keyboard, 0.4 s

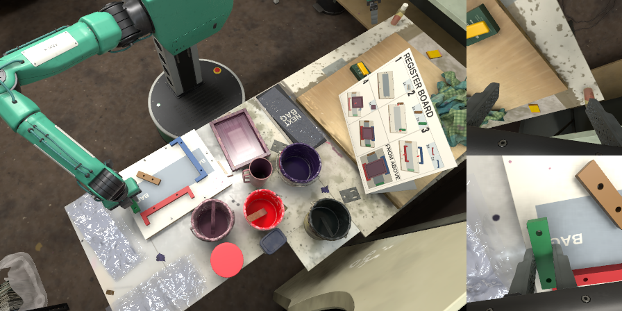R -346 998 226, 1 100 0, 83 -1 56, 21. L 550 847 946, 42 91 -5, 12 -1 99, 110. Base. Camera 1056, 1 93 37, 100 -1 0

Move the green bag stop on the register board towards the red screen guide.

R> a9 f17 s6 x21
